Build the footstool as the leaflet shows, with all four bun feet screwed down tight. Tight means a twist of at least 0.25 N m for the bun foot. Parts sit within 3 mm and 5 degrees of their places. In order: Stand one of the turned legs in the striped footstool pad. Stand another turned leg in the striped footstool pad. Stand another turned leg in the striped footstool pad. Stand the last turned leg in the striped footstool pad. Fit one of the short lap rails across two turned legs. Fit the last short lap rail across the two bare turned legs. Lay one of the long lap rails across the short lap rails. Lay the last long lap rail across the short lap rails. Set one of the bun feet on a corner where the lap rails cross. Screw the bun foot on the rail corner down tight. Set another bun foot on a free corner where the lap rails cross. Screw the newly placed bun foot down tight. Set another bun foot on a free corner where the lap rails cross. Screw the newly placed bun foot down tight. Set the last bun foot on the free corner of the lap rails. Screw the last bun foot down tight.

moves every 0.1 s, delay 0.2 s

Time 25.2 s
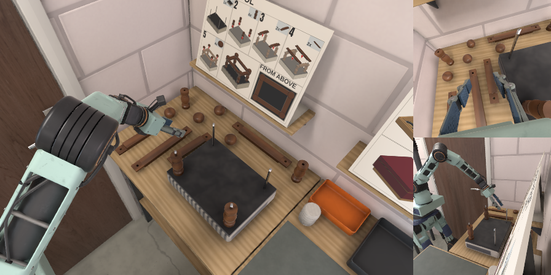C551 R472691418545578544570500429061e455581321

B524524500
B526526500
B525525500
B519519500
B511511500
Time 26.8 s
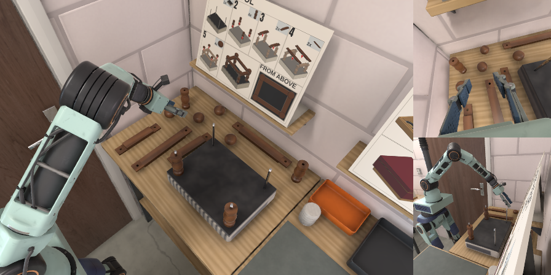C551 R473690444544577545572500430061e456584345

R496499552502493498500
R499505549503494498500e498532523
R501511542503495498500e499533520
R502515527
R502515514
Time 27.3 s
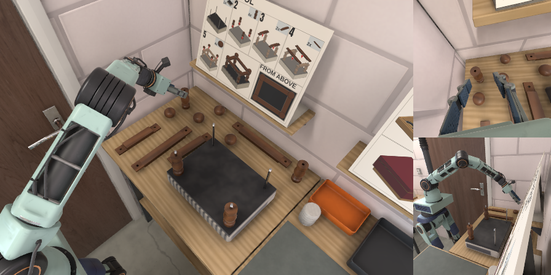C551 R472692472541574552579499439061e454600358

R502509505
R501503501501499500500
hold
hold
R502507502
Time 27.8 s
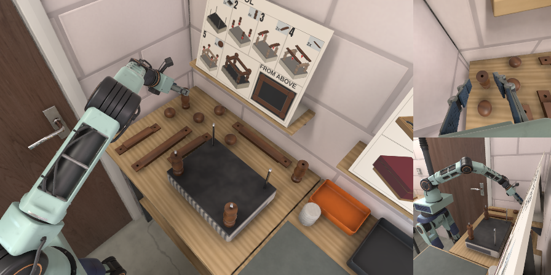C551 R473696476541574554580500440061e454605361

R504514505
R505523508501500500500
R506528509
R506528508
R506523507
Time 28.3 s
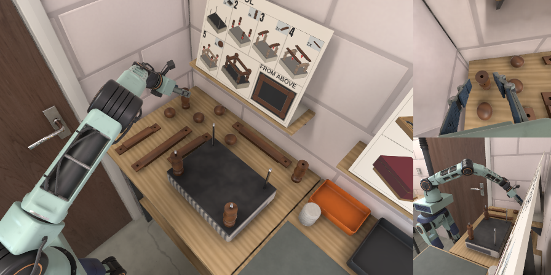C551 R475703479541573554580500440061e453612364

R504518506
R503514504
R502508502
hold
R500500500
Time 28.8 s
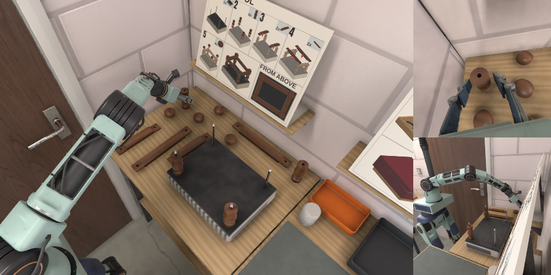C551 R478714482541573554580500440061e452621367

hold
R500500500500500500460
R500500500500500500460
R500500500500500500460
R500500500500500500460
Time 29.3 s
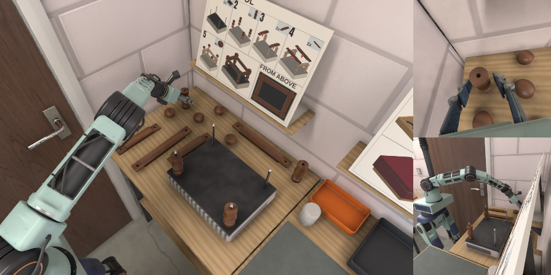C551 R478714482541573555580500440051e452621367

R500500500500500500461
hold
R500499500
R500492500e503496497
R501482498e505489495
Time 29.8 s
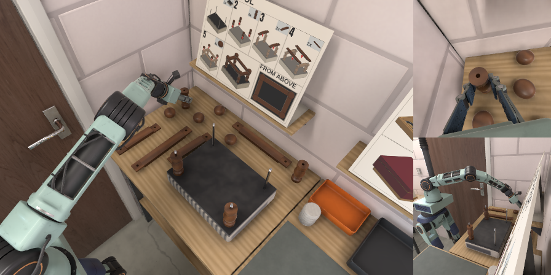C551 R478714482541573555580500440035e452621367

R504471492500501500500e507478491
R506464486500502500500e508469486
R511462476500503500500e510462480
R515464467500504499500e510458475
R518466461500505499500e509458472
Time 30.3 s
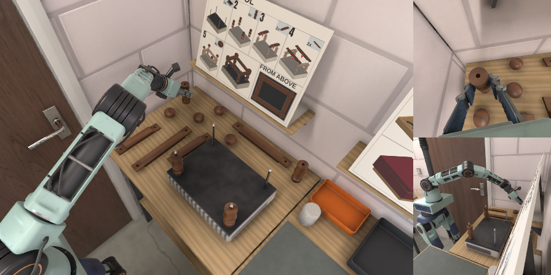C551 R480699476543573554578500438035e456607360

R518469460500506500500e507461471
R519470460500506500500e505464470
R519471458500506500500e503465469
R519472457500506500500e501467468
R519473458500506499500e498469468
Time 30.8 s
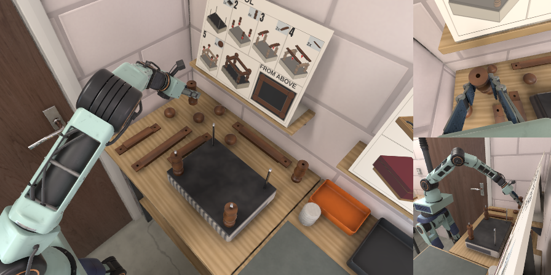C551 R490681454549571551572500431035e459585343

R519474458500506499500
R520474457500506500500
R520475456500506500500
R520477456500506500500
R519480458500506499500
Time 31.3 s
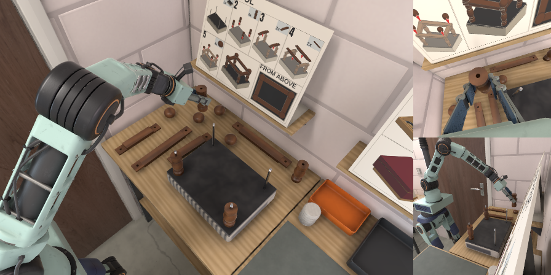C551 R500667430554570547565501424035e455569325

R517485463500506500500
R512496474500504500500e496492485
R507506486500502500500
R504507494
hold
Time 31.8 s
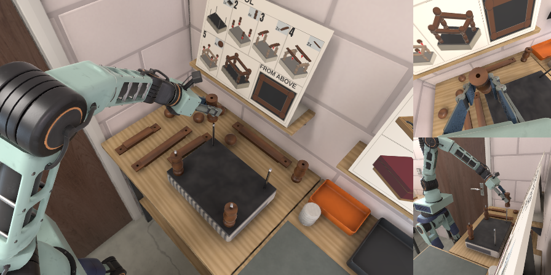C551 R507662413558569543558501419035e451561315

hold
hold
hold
R500502500
R500503500499501500500
R500505499
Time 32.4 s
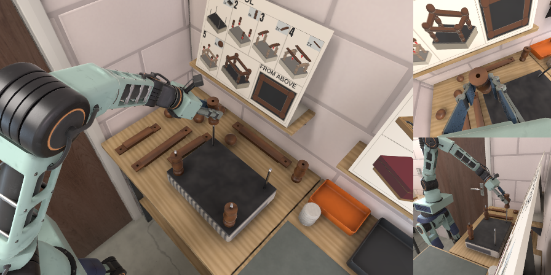C551 R507663413558569542558501419035e451562315

R500505500
R500505500
R499505500
R499505499
R498505499
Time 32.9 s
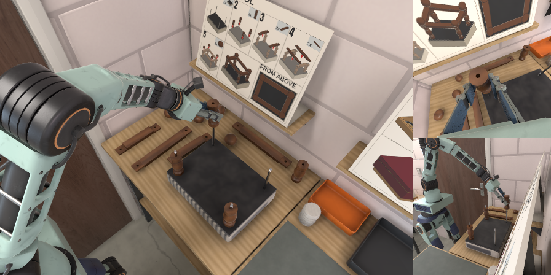C551 R507666413559570541557500418035e452563316

R498505499
R498505500
R499505500
R500506501499499501500
hold
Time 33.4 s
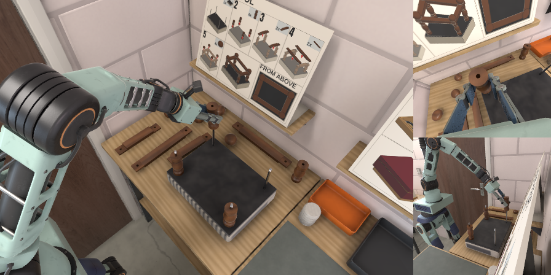C551 R507668412559569541557500418035e453564317

R500502500500500501500
hold
hold
R501506501498500503500
R502514501496500506500
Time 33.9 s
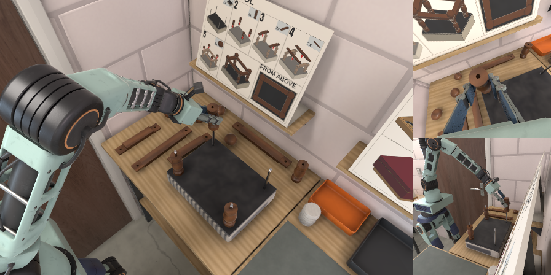C551 R507670413558570541558500418035e454564317

R502525501
R500533500499500501500
R500538500
R500538500e519522513
R500531500
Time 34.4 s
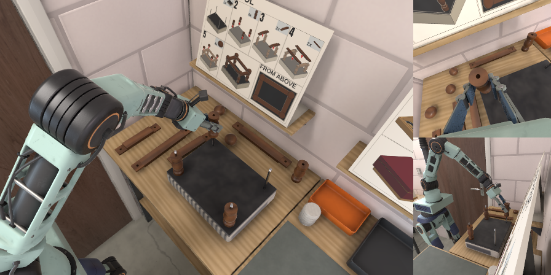C551 R508684413554575538558500418035e461571323

R500523500
R499517500
R500514500
hold
R499502500
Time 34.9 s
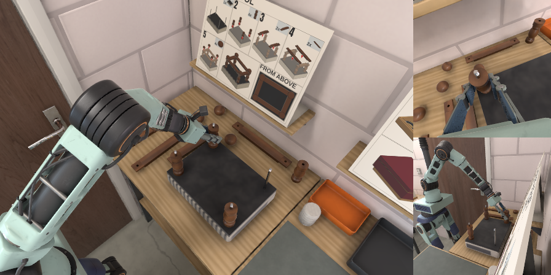C551 R508697413554575538558500418035e467580327

hold
hold
R500501500500500500526
hold
R500501500
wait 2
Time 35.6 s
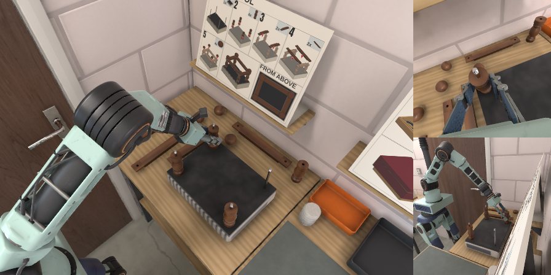C551 R508697413554575539558500418052e467580327

hold
R499496499
R496490497
R493481494
R492472493500501500500
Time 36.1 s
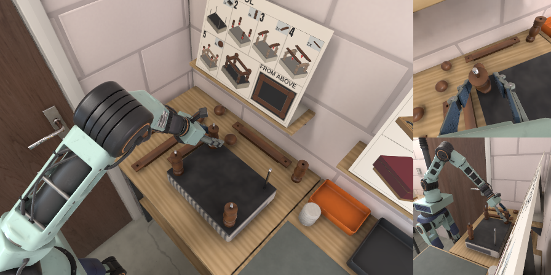C551 R507696413554575539558500418062e466578326

R494464494501503499500
R500460496502506497500e481478487
R514463496503510496500
R532472494503513494500
R543485492503514493500
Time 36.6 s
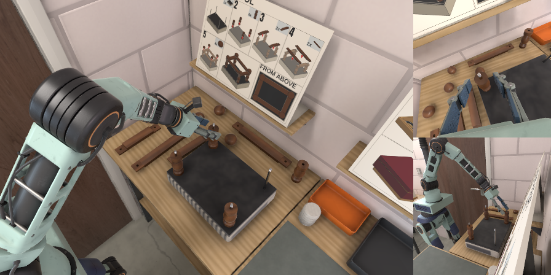C551 R506678410559572537552501415062e457567320

R547498489503514493500
R548506486502514493500
R548511485502513494500
R547514485502512494500e521523509
R546516484501511494500e522525508
